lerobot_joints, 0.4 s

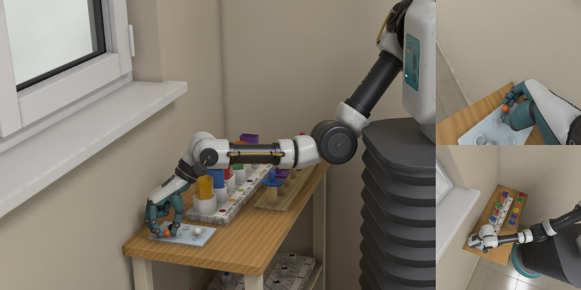R joints 33 -9 63 -1 -58 2, 625 -117 26, 0 14 -99, 100 6 0, 16, tips 15 32 124, 24 61 125, 6 65 126, -10 40 65, -21 39 58. Torso joints 393. Base. Camera 576 1447 809, -5 -94 -34, -100 7 -5
{"j1.pos": 32.8, "j2.pos": -9.3, "j3.pos": 63.5, "j4.pos": -1.1, "j5.pos": -58.2, "j6.pos": 1.9, "grip.pos": 17, "thumb_x.pos": 15.0, "thumb_y.pos": 31.8, "thumb_z.pos": 124.0, "index_x.pos": 24.0, "index_y.pos": 60.9, "index_z.pos": 125.2, "middle_x.pos": 6.1, "middle_y.pos": 65.1, "middle_z.pos": 125.5, "ring_x.pos": -10.0, "ring_y.pos": 40.1, "ring_z.pos": 64.9, "little_x.pos": -21.2, "little_y.pos": 39.4, "little_z.pos": 58.5, "t1.pos": 393.1, "forward.pos": 0.0, "left.pos": 0.0, "turn_left.pos": 0.0}

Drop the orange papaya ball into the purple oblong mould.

{"j1.pos": 33.3, "j2.pos": -9.5, "j3.pos": 69.6, "j4.pos": -1.2, "j5.pos": -65.4, "j6.pos": 2.1, "grip.pos": 0, "thumb_x.pos": 15.0, "thumb_y.pos": 35.8, "thumb_z.pos": 123.0, "index_x.pos": 23.0, "index_y.pos": 57.9, "index_z.pos": 124.2, "middle_x.pos": 6.0, "middle_y.pos": 62.0, "middle_z.pos": 124.1, "ring_x.pos": -10.0, "ring_y.pos": 40.0, "ring_z.pos": 60.5, "little_x.pos": -21.1, "little_y.pos": 39.4, "little_z.pos": 55.2, "t1.pos": 393.1, "forward.pos": 0.0, "left.pos": -0.1, "turn_left.pos": 0.0}
